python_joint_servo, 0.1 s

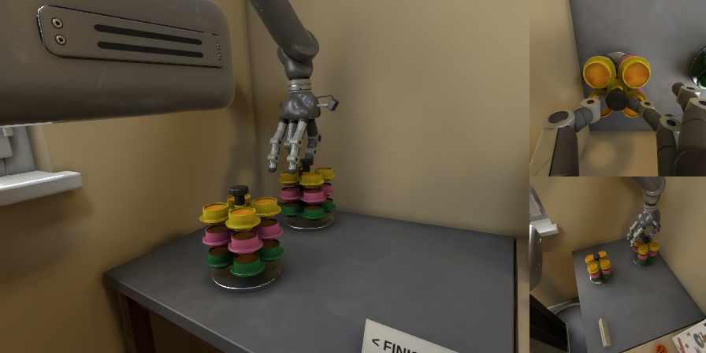R joints -32 54 -26 87 16 53 163, 659 156 180, 0 0 -100, -100 5 0, 28, tips 0 -28 176, 30 94 176, 0 24 177, -30 95 176. Torso joints 923. Camera -59 -277 324, 76 61 -22, 61 -79 -8
arm.servo_j([-0.560, 0.944, -0.451, 1.522, 0.281, 0.924, 2.848])
arm.gripper.move(0.028)
arm.move_thumb(0.000, -0.028, 0.176)
arm.move_index(0.030, 0.094, 0.176)
arm.move_middle(0.000, 0.024, 0.177)
arm.move_ring(-0.030, 0.095, 0.176)
torso.move(0.923)

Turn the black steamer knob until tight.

arm.servo_j([-0.559, 0.945, -0.454, 1.526, 0.283, 0.920, 2.852])
arm.gripper.move(0.013)
arm.move_thumb(0.000, -0.017, 0.173)
arm.move_index(0.030, 0.095, 0.176)
arm.move_middle(0.000, 0.007, 0.172)
